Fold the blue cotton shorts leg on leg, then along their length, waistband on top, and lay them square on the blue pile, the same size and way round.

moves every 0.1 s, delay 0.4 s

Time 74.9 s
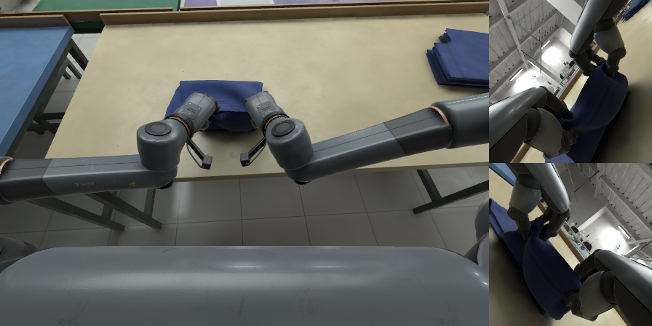C561 R505611344503588548461457581000t516547620i525560625m506561625r487554621e599551297 L472611344500586550458546422000t518455621i525440625m506441624r487446621e378565270 E500562

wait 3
R501499498499500499500t504517491i499483493m500491496r500501500 L499499498499500501500t503481491i499518493m500508497
R502499496497500499500t502506498i499490497m500495498r500504500 L499499496497500501500t501493497i499510496m500504498r500497500
R501499494496500500500t501487503i500503500m500504500r499511500 L499499495496500500500t500512502i500497499m500495500r499493499
R500500494495500500500t501486504i500501500m500501500r499506500 L500500494495500500500t499512503i500499500m500498500
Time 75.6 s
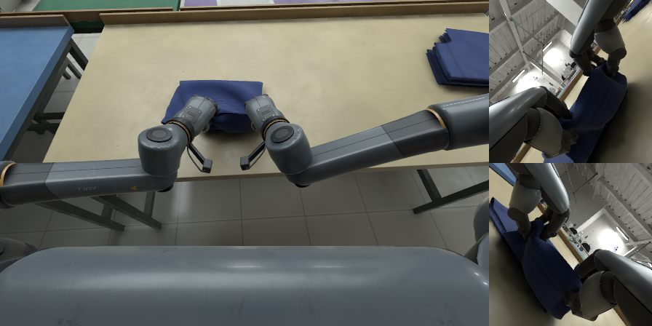C561 R505612344503587549461456581000t516547620i525560625m506561625r487554621e599551298 L473612344501586551458547422000t518455621i525440625m506441624r487446621e378566269 E500562

R500500494495500500500t501480503i501508500m500506500r499509500 L500500493495500500500t499518503i501493500m500492500r499492500
R500500493495500500500t500490502i500503500m500501500r500501500 L499500493495500500500t499510502i500496501m500497501
R500501492494500500500t500492500i501506500m500505500r499506500 L500500493494500500500t500509500i501493500m500493500r499491500
R500501492494500500500t500499500i500501500m500501500r500502500 L500500493494500501500t500501500i500498500m500499500r500497500
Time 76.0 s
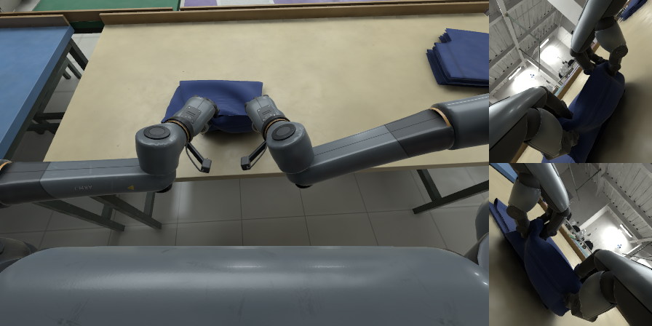C561 R505612342503589545461460583003t517541621i525560625m506562624r486560621e600550297 L472612342500588547458543420004t518460621i525440624m506439624r486442621e378565269 E500562

R500500492493500500500t500495500i501506500m500507500r499507500 L500500492494500501500t500505500i501494500m500494500r499493500
R500500492493500500500t500499500i500502500m500502500r500502500 L502501491493500500500t500501500i500498500m500498500r500498500
R500501491493500500500t500494500i501507500m500507500r499507500 L506501490493501500500t500507500i501493500m500493500r499493500e504528490
R500501491493500500500t500499500i500501500m500501500r500501500 L504500491494501500500t500501500i500499500m500499500r500499500e510563470
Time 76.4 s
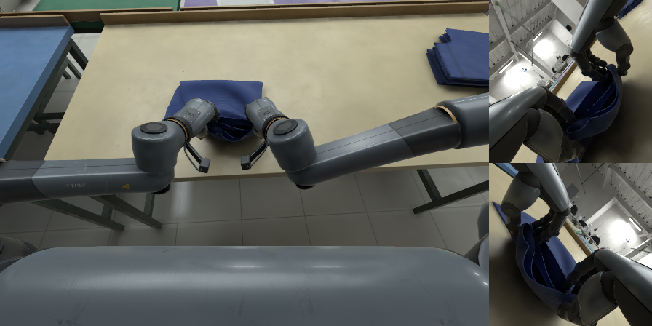C561 R505612338503593537461467586023t517527624i525566625m506566625r486566621e600549297 L472612338500592540458536417024t517474624i525433625m506433625r486433621e377563269 E500562

R500500492494500500500t500494500i501505500m500505500r500505500e501492500 L503499492495501500500t500506500i500495500m500495500r500495500e526584458
R500500492494500500500t500490500i501509500m500509500r499509500 L500498493494500501500t500509500i501491500m500491500r499491500e547592451
R500501492493500500500t500486500i501513500m500513500r499513500 L494501493493498501500t500513500i501487500m500487500r499487500e556577453
R501501492493500501500 L493503493493498501500e548549466
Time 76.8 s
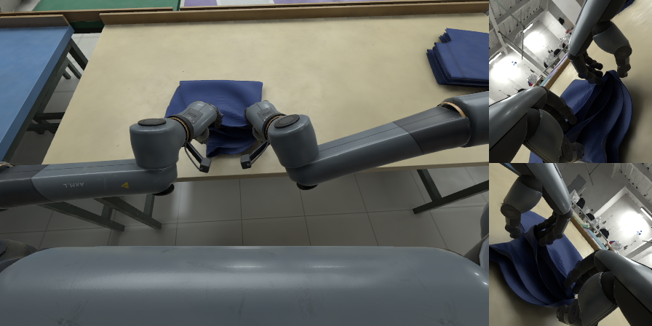C561 R505613334503596526461477589032t517523624i526571625m506571625r485571621e601547296 L474612334500595530456527414033t517478624i526428625m506428625r485428621e378566268 E500562

R500501492494500500500 L497502493494499501500e538531481
R500501492494501500500i500502500 L500501492494500501500i500499500e534523488
R499501492494500500500e503508497 L500501492494500501500e530518492
R499501493494500500500e507526492 L501500493494500501500e526514495
